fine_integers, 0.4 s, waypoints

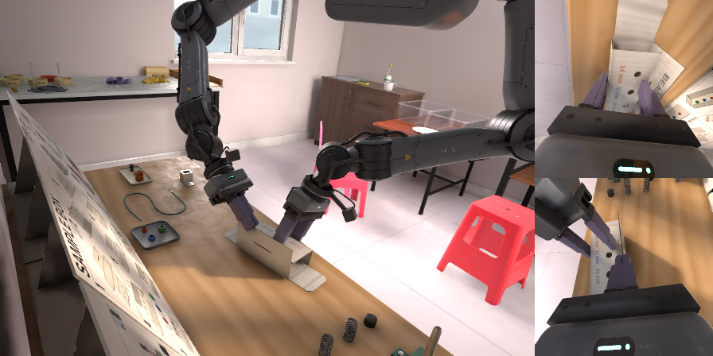R 381 -42 880, 0 79 -62, 100 0 0, 1. L 327 23 846, 31 -21 -93, 95 1 32, 54. Base. Camera 861 403 1285, -70 -59 -41, -68 73 9
38053,-4182,88049,-16821,-16788,-8199,68,32658,2294,84635,19812,19243,1056,5404,0,0,0

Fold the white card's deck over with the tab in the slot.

37995,-4307,87896,-16781,-16783,-8009,0,32944,2246,84436,19805,19252,1042,5385,7,0,1
